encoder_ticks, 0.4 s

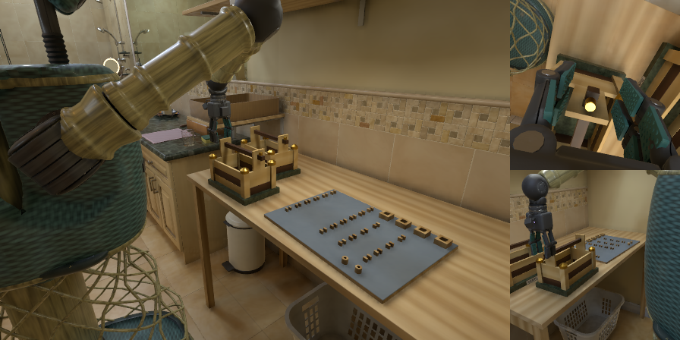R joints 122 -4 74 104 -61 -68 -13, 491 299 188, 0 0 -100, 93 35 0, 57. Torso joints 574. Base. Camera 283 -859 491, 27 89 -36, 95 -30 -3
3433,2005,2894,3228,1350,1276,1895,57,574,0,0,2048

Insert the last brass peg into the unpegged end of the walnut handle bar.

3437,2007,2899,3227,1355,1271,1893,64,575,0,0,2048
